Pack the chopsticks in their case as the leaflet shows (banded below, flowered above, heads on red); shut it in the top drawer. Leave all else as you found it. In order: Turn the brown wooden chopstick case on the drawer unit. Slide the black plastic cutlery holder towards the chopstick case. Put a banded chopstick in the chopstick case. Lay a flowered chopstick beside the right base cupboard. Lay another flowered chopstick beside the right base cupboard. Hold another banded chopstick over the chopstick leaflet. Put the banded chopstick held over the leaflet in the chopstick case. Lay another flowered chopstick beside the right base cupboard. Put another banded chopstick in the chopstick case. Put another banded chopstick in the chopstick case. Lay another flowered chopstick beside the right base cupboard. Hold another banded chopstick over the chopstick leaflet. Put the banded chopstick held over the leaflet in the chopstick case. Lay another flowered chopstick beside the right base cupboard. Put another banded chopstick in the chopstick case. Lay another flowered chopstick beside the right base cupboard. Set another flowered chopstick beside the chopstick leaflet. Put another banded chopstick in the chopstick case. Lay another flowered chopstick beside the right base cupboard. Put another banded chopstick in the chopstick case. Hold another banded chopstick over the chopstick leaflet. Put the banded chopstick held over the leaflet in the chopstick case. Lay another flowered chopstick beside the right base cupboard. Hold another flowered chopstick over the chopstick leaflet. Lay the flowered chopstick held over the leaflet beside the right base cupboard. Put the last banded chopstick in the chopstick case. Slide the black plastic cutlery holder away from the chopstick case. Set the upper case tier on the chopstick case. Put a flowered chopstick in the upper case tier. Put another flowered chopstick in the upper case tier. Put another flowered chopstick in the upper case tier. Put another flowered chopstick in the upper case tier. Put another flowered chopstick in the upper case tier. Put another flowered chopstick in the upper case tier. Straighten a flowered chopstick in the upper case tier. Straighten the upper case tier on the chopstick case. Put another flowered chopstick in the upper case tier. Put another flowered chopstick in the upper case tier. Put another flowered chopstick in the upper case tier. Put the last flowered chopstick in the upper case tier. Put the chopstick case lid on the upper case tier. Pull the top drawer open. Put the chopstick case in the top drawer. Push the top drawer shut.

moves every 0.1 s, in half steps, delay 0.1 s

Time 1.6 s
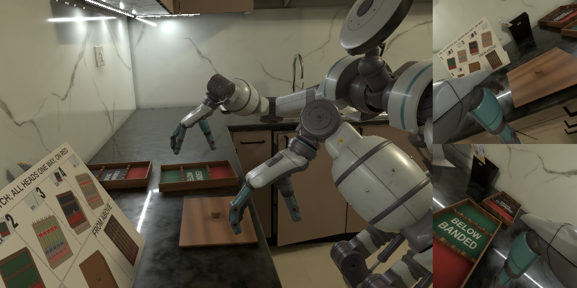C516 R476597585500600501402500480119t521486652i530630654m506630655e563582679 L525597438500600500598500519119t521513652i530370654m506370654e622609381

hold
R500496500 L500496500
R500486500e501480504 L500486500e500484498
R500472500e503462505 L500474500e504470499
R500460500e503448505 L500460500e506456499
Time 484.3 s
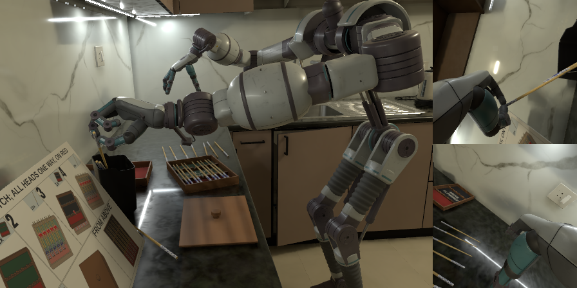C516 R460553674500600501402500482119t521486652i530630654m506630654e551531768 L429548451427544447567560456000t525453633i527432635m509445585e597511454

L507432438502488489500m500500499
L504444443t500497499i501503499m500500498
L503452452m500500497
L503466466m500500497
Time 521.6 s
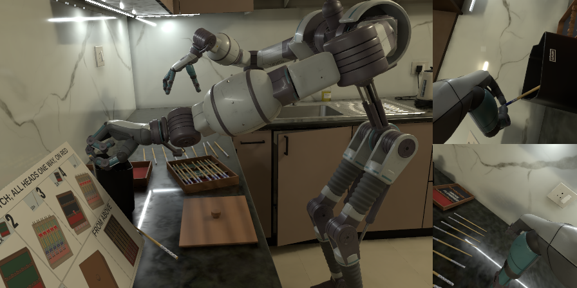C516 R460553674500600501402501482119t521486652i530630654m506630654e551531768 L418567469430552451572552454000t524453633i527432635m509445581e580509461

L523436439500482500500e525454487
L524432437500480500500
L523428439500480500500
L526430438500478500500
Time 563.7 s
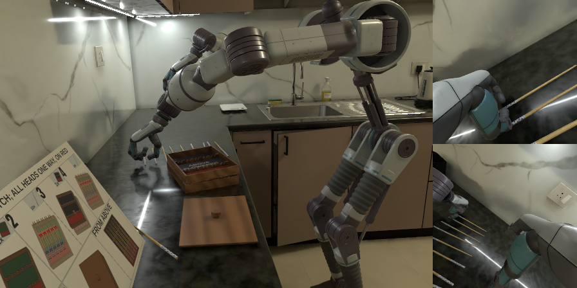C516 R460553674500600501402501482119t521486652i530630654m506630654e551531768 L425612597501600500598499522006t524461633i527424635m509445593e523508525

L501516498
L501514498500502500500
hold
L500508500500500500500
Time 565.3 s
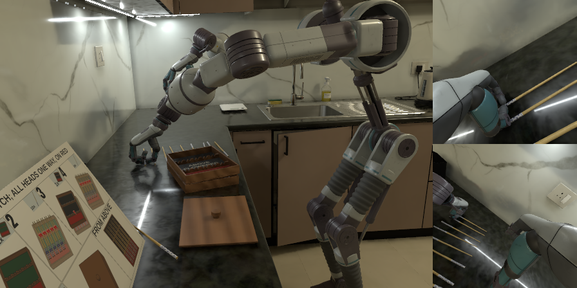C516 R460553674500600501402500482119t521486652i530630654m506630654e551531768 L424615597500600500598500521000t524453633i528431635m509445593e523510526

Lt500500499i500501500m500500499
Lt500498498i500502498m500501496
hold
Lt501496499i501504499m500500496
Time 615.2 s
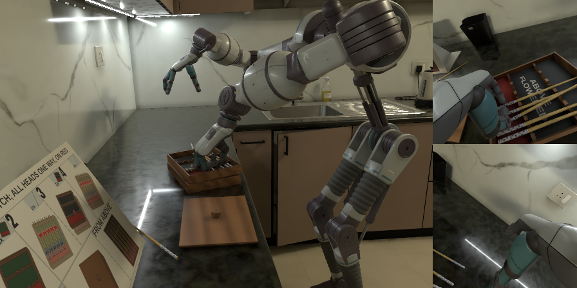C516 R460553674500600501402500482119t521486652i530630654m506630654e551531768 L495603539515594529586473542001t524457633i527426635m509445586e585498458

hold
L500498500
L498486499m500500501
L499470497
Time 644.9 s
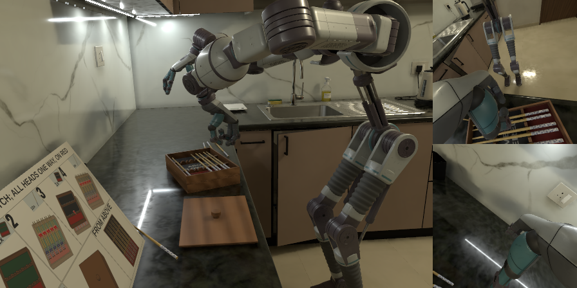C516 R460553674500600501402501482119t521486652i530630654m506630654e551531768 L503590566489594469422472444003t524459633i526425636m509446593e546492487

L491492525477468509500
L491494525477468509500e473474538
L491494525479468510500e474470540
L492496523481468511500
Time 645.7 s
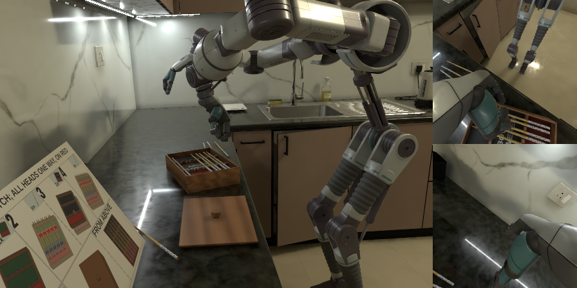C516 R460553674500600501402501482119t521486652i530630654m506630654e551531768 L500587575498579438459443429003t524459633i526425636m509446593e536482502

L490500522486468515500e485480531
L490500522487466516500e485478533
L490498522488466518500e489480528
L490500522490468520500e490482527
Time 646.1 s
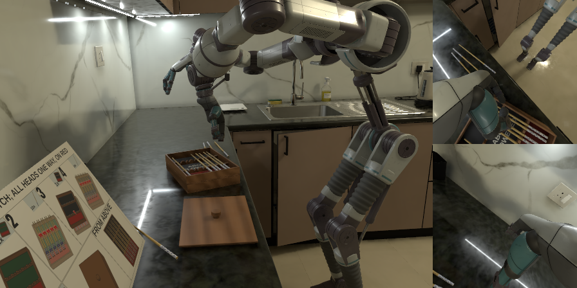C516 R460553674500600501402500482119t521486652i530630654m506630654e551531768 L499586579506572431483432428003t524459633i526425636m509446593e532478510

L493504522490468520500e490484527
L491502521491466521500e491478528
L491500521494466520500
L491506521494468520500
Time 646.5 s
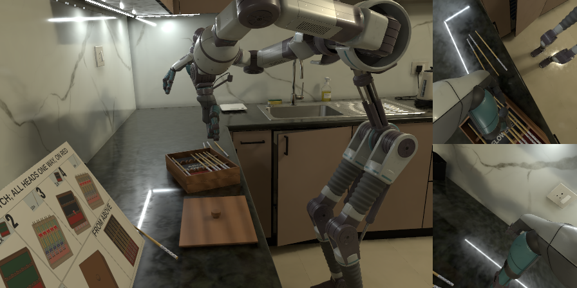C516 R460553674500600501402500482119t521486652i530630654m506630654e551530768 L497586584514568428511427433003t524459633i526425636m509446593e530473516

L491504521496468521500
L491504521498468522500
L491504518500466522500e497486515
L491506518500466522500e497482519
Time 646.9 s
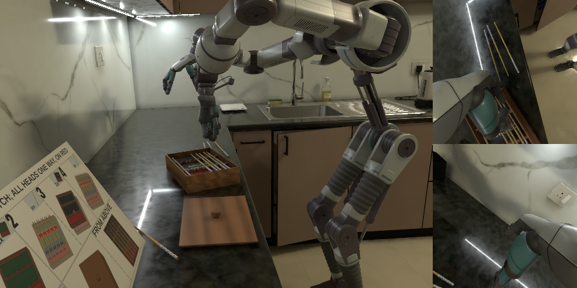C516 R460553674500600501402501482119t521486652i530630654m506630654e551531768 L496587588521568430537428441003t524459633i526425636m509446593e529471520

L492506519500468522500e496488517
L492506519502468523500e497494512
L494508517504468524500e499492509
L494508517505468525500
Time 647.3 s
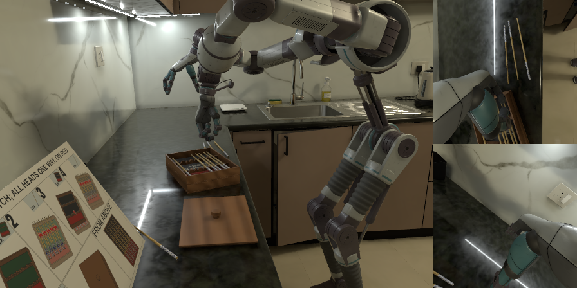C516 R460553674500600501402501482119t521486652i530630654m506630654e551531768 L494589592527573437560436452003t524459633i526425636m509446593e528469523

L494508517506468523500
L494510517509470523500
L494510517509470523500
L494510517511470524500
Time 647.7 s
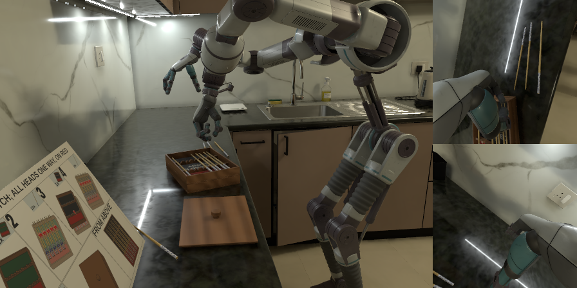C516 R460553674500600501402500482119t521486652i530630654m506630654e551531768 L493591596527580447579450465003t524459633i526425636m509446593e527468524

L494512517511470524500e498502503
L495514516514470523500
L495514516514470523500
L497516515515470521500
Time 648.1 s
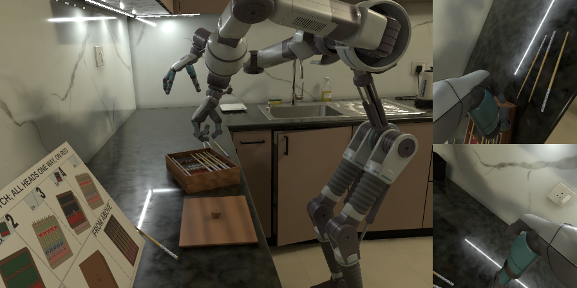C516 R460553674500600501402500482119t521486652i530630654m506630654e551531768 L491594600524588460592467481003t524459633i526425636m509446593e527470525

L495514516516472523500
L495516516519472522500
L497518515519472522500e498530489
L497518515520472520500
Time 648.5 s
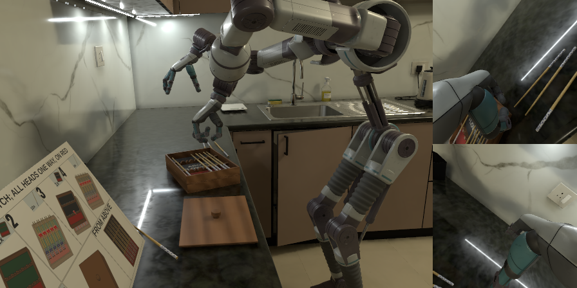C516 R460553674500600501402500482119t521486652i530630654m506630654e551531768 L490597604517596476598483498003t524459633i526425636m509446593e527475522

L497518515522474521500
L497518512521476519500
L498516511518480516500
L499514509514486511500
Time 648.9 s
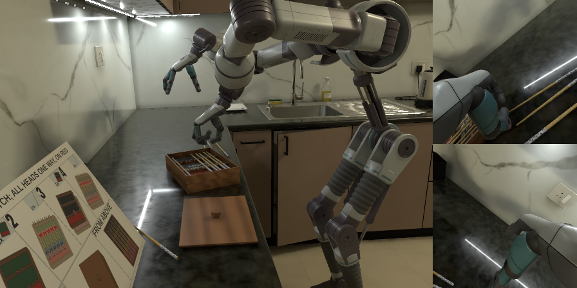C516 R460553674500600501402500482119t521486652i530630654m506630654e551531768 L489601608506600493599495515003t524459633i526425636m509446593e526484519

L498510506509490508500
L500506504507494504500
L501504503505496503500e500506500
hold
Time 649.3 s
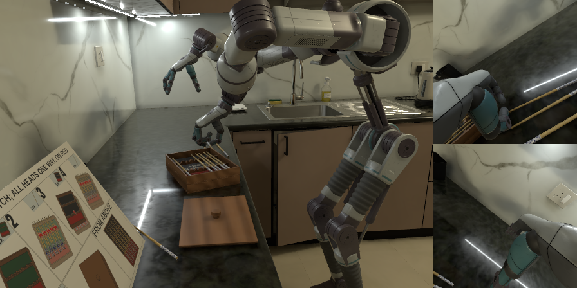C516 R460553674500600501402500482119t521486652i530630654m506630654e551531768 L489603609502600499598499521003t524459633i526425636m509446593e527489517

hold
L500502500
hold
hold
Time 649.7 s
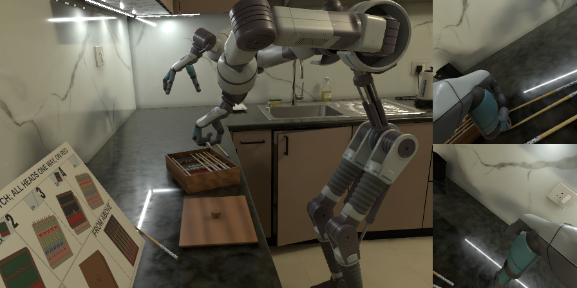C516 R460553674500600501402500482119t521486652i530630654m506630654e551531768 L488603610501600500598499522003t524459633i526425636m509446593e527489517

L497522501500506500500t500502500i500498499
L495542504500514500500
L495550504500516500500i500498500e496528502
L496540502502512501500e498520503
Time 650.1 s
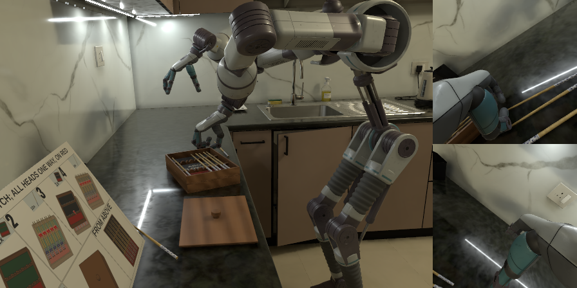C516 R460553674500600501402500482119t521486652i530630654m506630654e551531768 L488609610501600500599499516005t524460633i527423635m509446593e526492517

L497528501502506501500
L498518499
L502516501
L502514501
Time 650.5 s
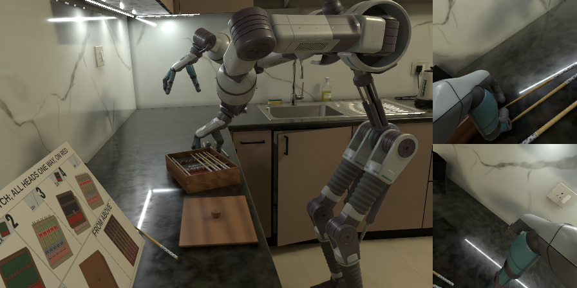C516 R460553674500600501402500482119t521486652i530630654m506630654e551531768 L487614610501600500599499512006t524460633i527423635m509446593e526496517

L500508500
hold
hold
Lt500496500i500502501
Lt500494500i500504501
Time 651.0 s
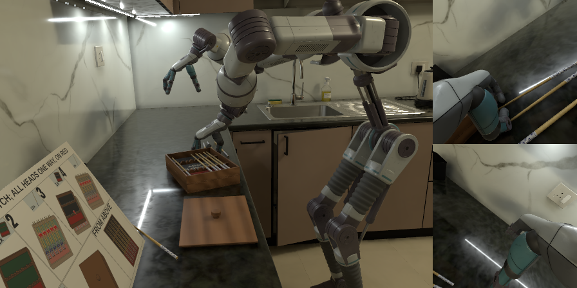C516 R460553674500600501402500482119t521486652i530630654m506630654e551531768 L487615610500600500599500512005t524460633i527424635m509446593e526497517

hold
Li500504500
Lt500497501i500504501
Lt500498500i500504501
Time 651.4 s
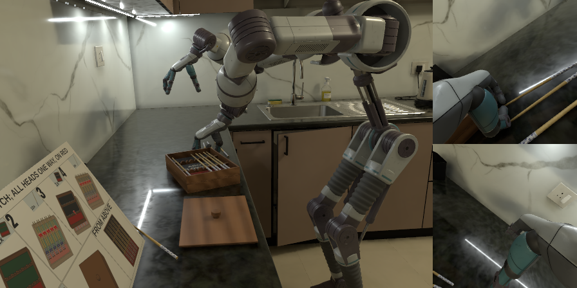C516 R460553674500600501402500482119t521486652i530630654m506630654e551531768 L487615610500600500599500512000t524455633i527428635m509446593e526497517

Lt500497500i500504501
Lt500496500i500504501
Lt500496500i500504501
Lt500500499i500500501
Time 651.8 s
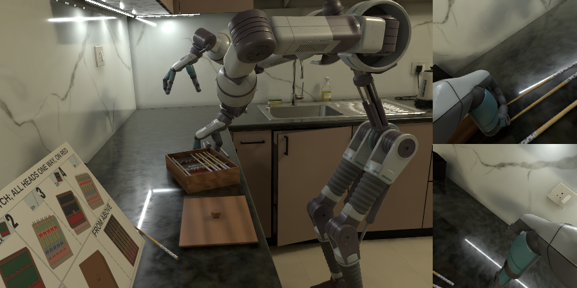C516 R460553674500600501402500482119t521486652i530630654m506630654e551531768 L487615610500600501599500512000t524451633i527433635m509446593e526497517

Lt501499499i501502499m500500498
Lt501498498i501503498m500501496
hold
Lt500497499m500500496
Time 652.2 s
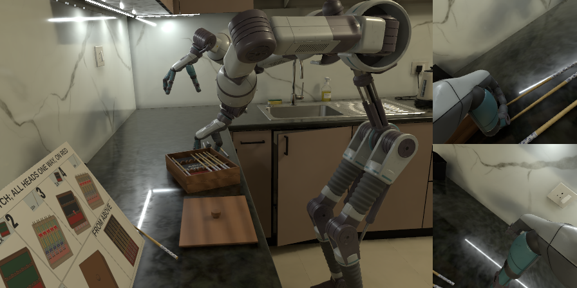C516 R460553674500600501402500482119t521486652i530630654m506630654e551531768 L487615610500600501599500512000t524451633i528433635m509446590e526497517

Lm500500496
L502500501m500500496
L502492501m500500496
L500480500503500499500
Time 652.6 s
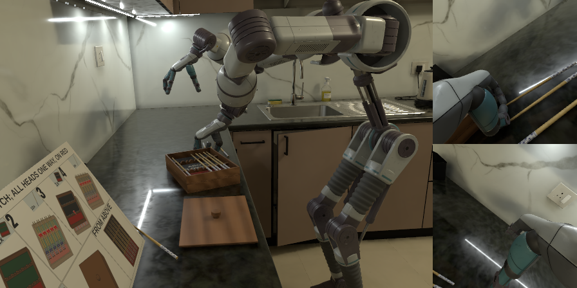C516 R460553674500600501402500482119t521486652i530630654m506630654e551531768 L487615610500600500599500512000t524451633i528433635m509447585e526497517

L499468497509500501500m500499497e512480477
L500462496518500502500e523486458
L500454493528500504500e537494431
L501452491528502504500m500499498e542498427
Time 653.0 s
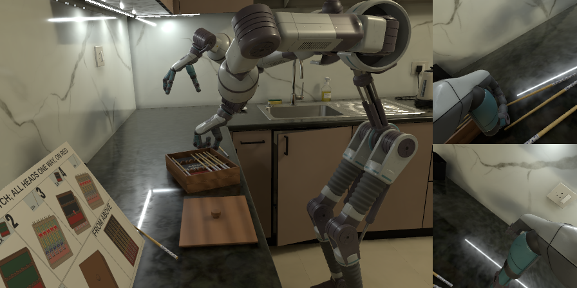C516 R460553674500600501402500482119t521486652i530630654m506630654e551531768 L487608610499600509599500512000t524451633i528433635m509446582e528494512

L497452491522504502500e539488437
L494460491507508500500e521470471
L491470492489514498500
L487474494477518495500
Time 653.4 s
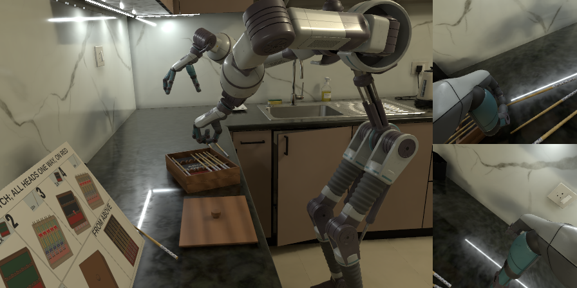C516 R460553674500600501402500482119t521486652i530630654m506630654e551531768 L487599608499598520600500508000t524451633i528433635m509445580e535491501

L487480494469518492500
L485480490468518491500
L488480490468520491500e487456539
L486482489469522489500e489472531
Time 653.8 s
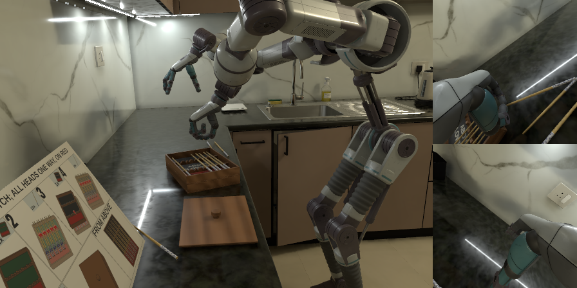C516 R460553674500600501402501482119t521486652i530630654m506630654e551531768 L484595606505600499600495495000t524451633i528433635m509445580e532478509

L488484490470522488500e489466536
L488484490472522489500e488454547
L487484491473524487500
L487486491474524485500e489470538
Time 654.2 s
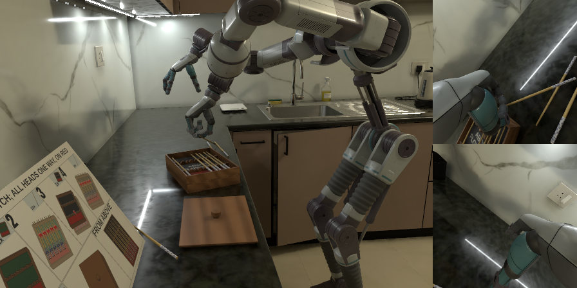C516 R460553674500600501402501482119t521486652i530630654m506630654e551531768 L482592603510597477597485481000t524451633i528433635m509445580e530471516

L488490490475524484500e491494525
L487490487475524484500e491504518
L486488489478524483500
L488492490479524481500
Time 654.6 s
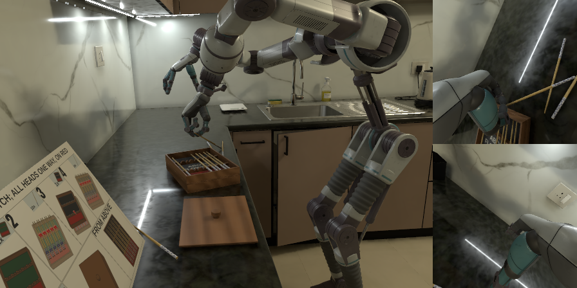C516 R460553674500600501402500482119t521486652i530630654m506630654e551531768 L479589600515589457590469468000t524451633i528433635m509445580e528468522

L488492490480526480500e491498525
L489492488480526480500e490520512
L487494487483526479500e491528503
L488496485484526477500
